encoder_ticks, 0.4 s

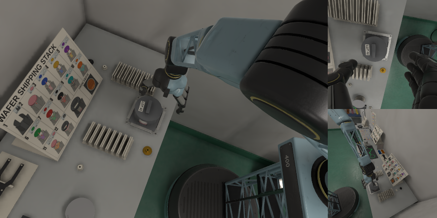R joints -4 50 -45 119 62 38 103, 535 -297 207, 1 -1 -100, -99 14 -1, 130, tips 0 -78 176, 30 76 179, 0 76 178, -30 75 179. Torso joints 745. Camera 640 159 1008, -13 -45 -88, -98 -9 19
1998,2616,1533,3407,2759,2477,3221,130,0,-78,176,30,76,179,0,76,178,-30,75,179,745

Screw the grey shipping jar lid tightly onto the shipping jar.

1994,2604,1526,3423,2750,2477,3218,130,0,-78,176,30,76,178,0,76,178,-30,76,179,745
